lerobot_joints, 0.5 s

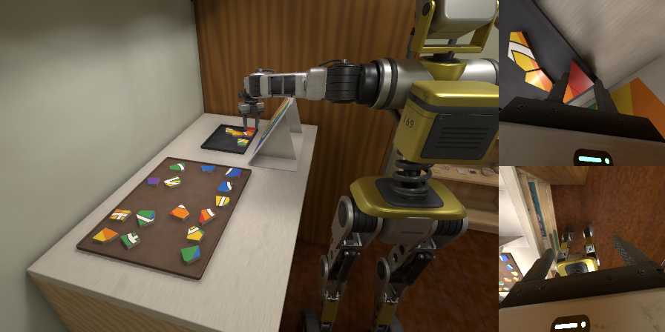R joints 110 34 -66 110 -59 115 -93, 321 -118 1258, 0 0 -100, 0 -100 0, 110. L joints 71 48 -83 43 -93 76 18, 526 480 892, -1 0 -100, 40 -92 0, 48. Torso joints 484. Base. Camera -667 423 1441, 84 5 -54, 5 -100 0
{"right_j1.pos": 110.0, "right_j2.pos": 33.8, "right_j3.pos": -65.9, "right_j4.pos": 109.9, "right_j5.pos": -59.5, "right_j6.pos": 115.3, "right_j7.pos": -93.1, "right_grip.pos": 100, "left_j1.pos": 71.3, "left_j2.pos": 48.4, "left_j3.pos": -83.4, "left_j4.pos": 42.9, "left_j5.pos": -92.8, "left_j6.pos": 76.2, "left_j7.pos": 17.8, "left_grip.pos": 43, "t1.pos": 484.5, "forward.pos": 0.0, "left.pos": 0.0, "turn_left.pos": 0.0}

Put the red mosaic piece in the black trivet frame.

{"right_j1.pos": 110.0, "right_j2.pos": 33.7, "right_j3.pos": -65.9, "right_j4.pos": 109.8, "right_j5.pos": -59.5, "right_j6.pos": 115.3, "right_j7.pos": -93.1, "right_grip.pos": 100, "left_j1.pos": 70.9, "left_j2.pos": 48.1, "left_j3.pos": -83.5, "left_j4.pos": 42.6, "left_j5.pos": -92.9, "left_j6.pos": 75.5, "left_j7.pos": 17.5, "left_grip.pos": 56, "t1.pos": 484.5, "forward.pos": -0.1, "left.pos": 0.0, "turn_left.pos": 0.0}
